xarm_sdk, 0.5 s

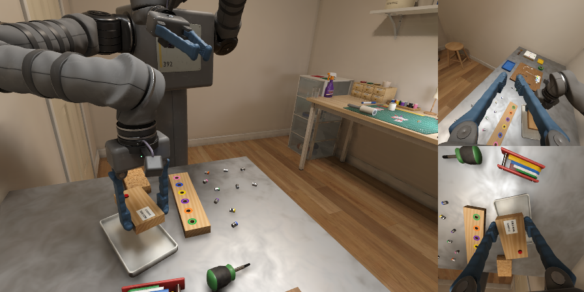R 529 -328 91, -3 0 -100, 3 -100 0, 59. L 438 -139 386, 93 6 -36, 9 -99 7, 20. Camera 913 -455 413, -71 57 -41, 61 79 4
right.set_servo_cartesian([528.8, -328.2, 90.6, 179.9, 1.7, 1.7])
right.set_gripper_position(402)
left.set_servo_cartesian([438.0, -138.8, 385.8, 169.1, -68.2, 15.3])
left.set_gripper_position(134)

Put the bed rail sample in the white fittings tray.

right.set_servo_cartesian([526.0, -338.7, 63.6, 180.1, 0.3, 2.7])
right.set_gripper_position(327)
left.set_servo_cartesian([438.1, -138.6, 385.8, 169.2, -68.2, 15.3])
